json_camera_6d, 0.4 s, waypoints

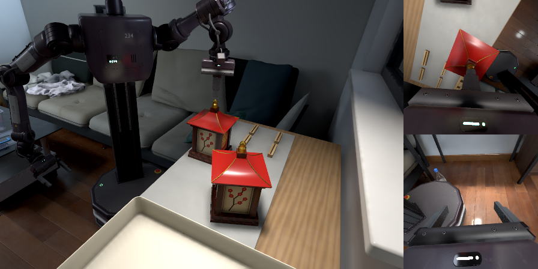R -712 213 1195, 74 66 8, -32 46 -83, 110. L 51 -151 874, -5 86 50, -99 -9 5, 0. Base. Camera 1338, 5 -87 -50
{"right": {"position": [-0.712, 0.213, 1.195], "rotation": [0.585, -0.591, -0.554, -0.324, 0.456, -0.829], "gripper": 0.110}, "left": {"position": [0.051, -0.151, 0.874], "rotation": [-0.089, 0.495, -0.864, -0.995, -0.090, 0.051], "gripper": 0.000}, "base": [0.000, 0.000, 0.000]}

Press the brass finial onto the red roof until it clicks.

{"right": {"position": [-0.712, 0.213, 1.195], "rotation": [0.586, -0.591, -0.554, -0.324, 0.456, -0.829], "gripper": 0.110}, "left": {"position": [0.050, -0.144, 0.878], "rotation": [-0.089, 0.494, -0.865, -0.995, -0.091, 0.051], "gripper": 0.000}, "base": [0.000, 0.000, 0.000]}
